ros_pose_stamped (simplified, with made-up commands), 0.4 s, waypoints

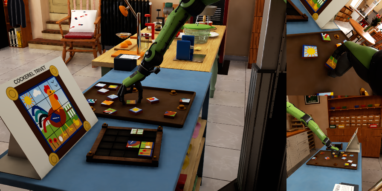R 34 -698 25, 0 1 -100, 26 -96 -1, 55, tips 15 12 125, 23 82 126, 6 82 125, -10 40 66. Base. Camera 1417 -543 605, -93 -7 -37, -8 100 1
pose: {position: {x: 0.0339, y: -0.6983, z: 0.0247}, orientation: {x: -0.991, y: -0.133, z: 0.000, w: 0.003}}
gripper: {position: 0.0552}
thumb: {thumb_x: 0.0149, thumb_y: 0.0118, thumb_z: 0.1247}
index: {index_x: 0.0233, index_y: 0.0822, index_z: 0.1259}
middle: {middle_x: 0.0060, middle_y: 0.0816, middle_z: 0.1252}
ring: {ring_x: -0.0100, ring_y: 0.0403, ring_z: 0.0658}
base: {forward: 0.0000, left: 0.0000, turn_left: 0.000}

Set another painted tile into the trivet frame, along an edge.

pose: {position: {x: 0.0349, y: -0.6985, z: 0.0225}, orientation: {x: -0.991, y: -0.132, z: 0.000, w: 0.003}}
gripper: {position: 0.0553}
thumb: {thumb_x: 0.0149, thumb_y: 0.0121, thumb_z: 0.1246}
middle: {middle_x: 0.0059, middle_y: 0.0811, middle_z: 0.1251}
ring: {ring_x: -0.0099, ring_y: 0.0403, ring_z: 0.0659}
base: {forward: 0.0001, left: 0.0000, turn_left: 0.000}
